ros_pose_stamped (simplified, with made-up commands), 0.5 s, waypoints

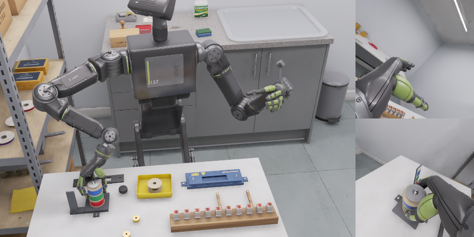R 467 -346 914, 46 7 -89, 14 -99 0, 51, tips 15 12 124, 24 77 125, 6 78 125, -10 43 56, -22 41 51. L 432 292 1227, 24 -97 9, -92 -26 -29, 96, tips 15 12 123, 21 -106 124, 4 -106 125, -13 -107 122, -28 -104 102. Base. Camera 1606 -220 2023, -80 14 -58, 19 98 -3
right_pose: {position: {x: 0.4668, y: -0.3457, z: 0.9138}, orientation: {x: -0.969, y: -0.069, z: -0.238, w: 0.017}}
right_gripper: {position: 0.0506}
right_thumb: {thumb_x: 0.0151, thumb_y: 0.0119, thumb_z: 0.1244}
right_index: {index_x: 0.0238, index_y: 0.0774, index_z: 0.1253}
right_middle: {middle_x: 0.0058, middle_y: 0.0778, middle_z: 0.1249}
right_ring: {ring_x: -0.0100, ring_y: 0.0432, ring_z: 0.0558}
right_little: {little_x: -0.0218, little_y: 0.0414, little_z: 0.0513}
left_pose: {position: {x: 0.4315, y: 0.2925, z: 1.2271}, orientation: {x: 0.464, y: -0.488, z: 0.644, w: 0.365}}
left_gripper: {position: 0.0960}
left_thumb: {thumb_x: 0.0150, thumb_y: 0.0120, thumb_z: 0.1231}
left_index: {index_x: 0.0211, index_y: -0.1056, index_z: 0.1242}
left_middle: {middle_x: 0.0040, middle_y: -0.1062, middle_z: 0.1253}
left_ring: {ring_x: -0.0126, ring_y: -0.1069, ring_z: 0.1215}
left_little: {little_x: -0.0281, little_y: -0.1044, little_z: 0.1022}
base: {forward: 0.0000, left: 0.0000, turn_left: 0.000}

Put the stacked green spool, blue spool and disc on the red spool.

right_pose: {position: {x: 0.4667, y: -0.3460, z: 0.9146}, orientation: {x: -0.969, y: -0.069, z: -0.238, w: 0.017}}
right_gripper: {position: 0.0697}
right_thumb: {thumb_x: 0.0147, thumb_y: 0.0009, thumb_z: 0.1244}
right_index: {index_x: 0.0238, index_y: 0.0905, index_z: 0.1253}
right_middle: {middle_x: 0.0058, middle_y: 0.0899, middle_z: 0.1251}
right_ring: {ring_x: -0.0100, ring_y: 0.0422, ring_z: 0.0578}
right_little: {little_x: -0.0218, little_y: 0.0404, little_z: 0.0533}
left_pose: {position: {x: 0.4314, y: 0.2925, z: 1.2270}, orientation: {x: 0.463, y: -0.488, z: 0.644, w: 0.365}}
